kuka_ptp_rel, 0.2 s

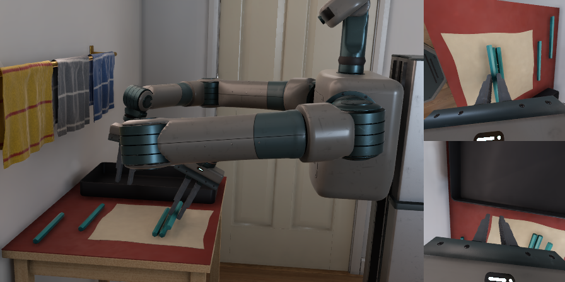R joints 86 32 -86 95 78 -87 -27, 681 -153 78, 17 1 -99, -99 0 -17, 27. L joints 86 14 -100 129 57 -96 26, 489 -5 41, 44 0 -90, 90 0 44, 15. Torso joints 615. Base. Camera 272 1220 539, 10 -97 -23, -99 -11 3

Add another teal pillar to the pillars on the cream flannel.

R: PTP_REL {A1 0.07, A2 -0.12, A3 -0.12, A4 0.04, A5 -0.17, A6 -0.16, A7 0.09}
L: PTP_REL {A1 -0.67, A2 -0.09, A3 -0.61, A4 -0.45, A5 -0.98, A6 0.30, A7 -0.09}
L: GRIP(10.2)
